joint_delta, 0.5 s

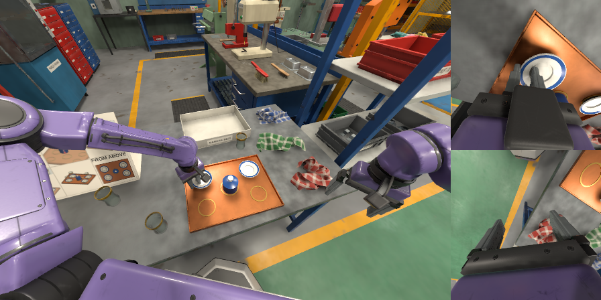R joints 158 79 40 131 69 118 -145, 361 -299 991, 0 0 -100, 45 89 0, 94. L joints 130 41 35 121 -57 -64 125, 424 195 832, 0 0 -100, 74 -67 0, 25. Torso joints 682. Base. Head 10 48. Camera 128 13 1396, 66 11 -74, 17 -99 0

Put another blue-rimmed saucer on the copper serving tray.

R499499500499501499500500 L483496498495481514503497 B500500500
